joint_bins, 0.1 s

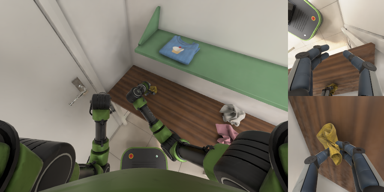R joints -39 11 99 -63 -79 -117, 574 -29 844, 42 -25 -88, -75 45 -48, 0, tips 0 -9 145, 12 7 148, -12 5 147. L joints -6 -10 140 -22 -92 -148, 412 227 877, 7 -4 -100, 83 55 4, 34, tips 0 26 145, 12 -25 146, -12 -25 146. Torso joints 540. Base. Camera 101 1 1531, 52 0 -85, 0 -100 0

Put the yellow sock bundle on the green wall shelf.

129 129 130 131 126 125 0 128 128 128 128 128 128 128 128 128 128 128 128 128 128 128 69 128 128 128 128 128 128 128 128 128 128 128 128 128
